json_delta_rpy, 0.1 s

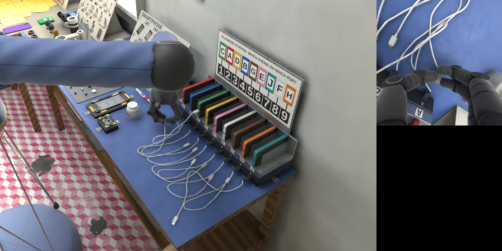R 703 -256 44, 2 3 -100, -56 83 1, 1, tips 0 -14 159, 15 5 160, -15 13 161. Base. Camera 107 -1206 1001, 45 60 -66, 81 -59 1

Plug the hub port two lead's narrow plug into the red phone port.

{"arm": {"position": {"x": 0.6, "y": 0.6, "z": 7.7}, "rotation": {"roll": 0.0, "pitch": 0.0, "yaw": -0.3}, "grip": 0.00}}
